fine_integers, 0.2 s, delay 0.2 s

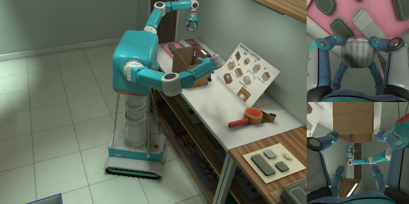R 452 -122 281, -18 79 -58, -78 24 57, 85, tips 0 -49 123, 49 0 123, 0 49 123, -49 0 123. L 371 674 184, 0 1 -100, -84 -54 -1, 56, tips 0 34 123, 34 0 123, 0 -35 123, -35 0 122. Base. Camera 313 -1585 1112, -9 78 -61, 99 13 2
45187,-12233,28133,-12578,22625,12797,8535,0,-4941,12326,4924,0,12331,0,4934,12319,-4929,0,12300,37081,67421,18427,-27522,14948,-6,5558,0,3376,12251,3439,0,12268,0,-3522,12270,-3461,0,12228,0,0,0

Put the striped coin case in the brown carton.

45170,-12241,28140,-12573,22621,12785,8635,0,-4917,12320,4880,0,12321,0,4922,12309,-4913,0,12300,36976,55445,22097,-29125,11757,-14,4066,0,1841,11707,1231,0,11486,0,-1245,11484,-1287,0,11453,-25,-1,2
